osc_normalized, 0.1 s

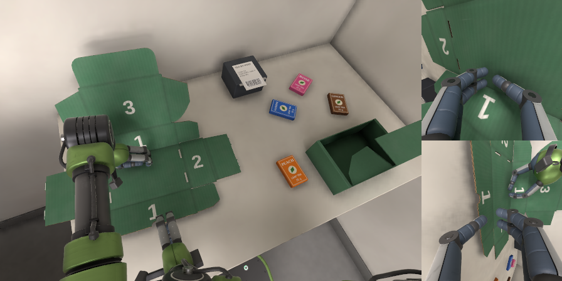R 337 126 58, 82 9 -57, 56 6 82, 15, tips 0 -16 145, 12 16 147, -12 16 147. L 532 167 20, 10 -52 -85, 7 85 -51, 8, tips 0 10 143, 12 -15 147, -12 -15 147. Base. Camera 244 84 636, 44 -19 -88, -28 -96 6

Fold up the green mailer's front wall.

[0.015, 0.002, -0.061, 0.003, 0.005, 0.000, 0.75, 0.000, 0.000, 0.000, 0.000, 0.000, 0.000, 0.000, 0.000, 0.000, 0.000, 0.000, 0.000, 0.000, 0.000, 0.000, 0.27, 0.000, 0.000, 0.000, 0.000, 0.000, 0.000, 0.000, 0.000, 0.000, 0.000, 0.000, 0.000]
